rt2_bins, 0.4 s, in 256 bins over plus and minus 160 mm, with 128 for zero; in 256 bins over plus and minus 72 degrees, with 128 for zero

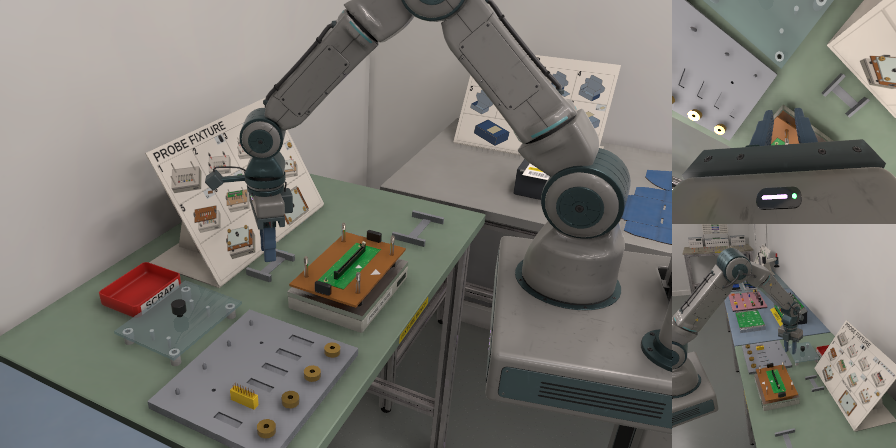R 577 15 135, 1 1 -100, 49 -87 0, 30. Base. Camera 203 920 725, 23 -84 -48, -96 -26 0

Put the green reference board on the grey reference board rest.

0 70 87 131 127 128 163 185 128 128 128
